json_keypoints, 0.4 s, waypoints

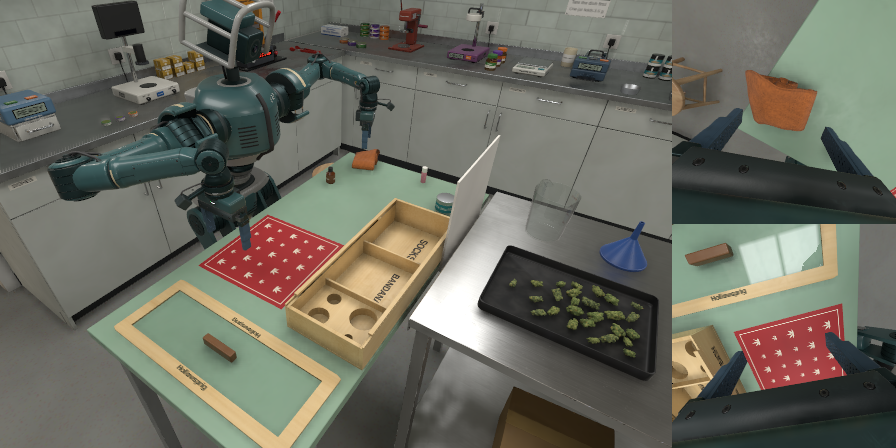R 338 -356 173, 0 0 -100, -100 -1 0, 110. L 247 435 103, 3 -6 -100, 41 -91 6, 110. Base. Camera 982 -828 763, -46 66 -59, 82 57 0
{"right": {"points": [338.2, -355.6, 293.2, 403.0, -354.9, 173.1, 273.0, -356.3, 173.3]}, "left": {"points": [243.4, 442.1, 222.5, 273.5, 376.2, 106.9, 219.7, 494.3, 98.7]}, "base": [0.0, 0.0, 0.000]}

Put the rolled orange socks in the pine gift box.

{"right": {"points": [337.9, -355.5, 293.2, 402.8, -354.8, 173.1, 272.8, -356.1, 173.3]}, "left": {"points": [247.8, 431.8, 225.6, 274.2, 372.9, 105.4, 220.9, 491.5, 105.9]}, "base": [0.0, 0.2, 0.000]}
